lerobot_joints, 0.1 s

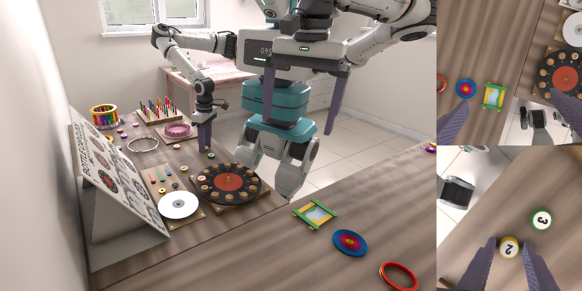R joints 103 32 -125 121 -96 61 -17, 353 -132 15, 1 0 -100, 97 25 1, 42. L joints 127 40 -114 73 -64 100 -146, 520 301 316, 0 0 -100, 9 -100 0, 128. Torso joints 309. Base. Camera 1020 494 537, -67 -56 -49, -64 77 1
{"right_j1.pos": 102.9, "right_j2.pos": 31.8, "right_j3.pos": -124.8, "right_j4.pos": 121.0, "right_j5.pos": -95.5, "right_j6.pos": 60.7, "right_j7.pos": -16.9, "right_grip.pos": 33, "left_j1.pos": 126.9, "left_j2.pos": 40.0, "left_j3.pos": -113.7, "left_j4.pos": 72.5, "left_j5.pos": -64.2, "left_j6.pos": 99.7, "left_j7.pos": -146.1, "left_grip.pos": 100, "t1.pos": 308.7, "forward.pos": 0.0, "left.pos": 0.0, "turn_left.pos": 0.0}

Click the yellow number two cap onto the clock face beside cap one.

{"right_j1.pos": 102.9, "right_j2.pos": 31.8, "right_j3.pos": -124.8, "right_j4.pos": 121.1, "right_j5.pos": -95.5, "right_j6.pos": 60.7, "right_j7.pos": -16.9, "right_grip.pos": 14, "left_j1.pos": 126.9, "left_j2.pos": 40.0, "left_j3.pos": -113.7, "left_j4.pos": 72.5, "left_j5.pos": -64.2, "left_j6.pos": 99.7, "left_j7.pos": -146.1, "left_grip.pos": 100, "t1.pos": 308.7, "forward.pos": 0.0, "left.pos": 0.0, "turn_left.pos": 0.0}
